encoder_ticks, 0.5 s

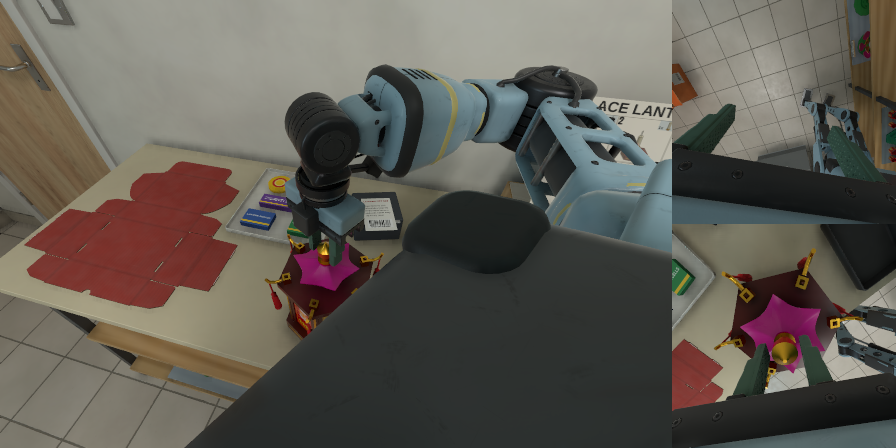R joints 100 64 -82 131 89 -93 156, 358 -266 1007, 0 0 -100, -100 -2 0, 36. L joints 130 90 -82 132 -69 112 -134, 279 402 1147, 0 0 -100, 0 -100 0, 110. Torso joints 474. Base. Head -45 46. Camera 124 -57 1395, 49 -49 -72, -71 -71 0
3191,2773,1117,3540,3060,986,3825,36,3529,3071,1111,3548,1263,3323,525,110,474,0,0,2048,1537,2575

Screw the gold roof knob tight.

3196,2772,1110,3539,3062,989,3352,36,3527,3071,1109,3548,1262,3322,524,110,474,0,0,2048,1537,2575
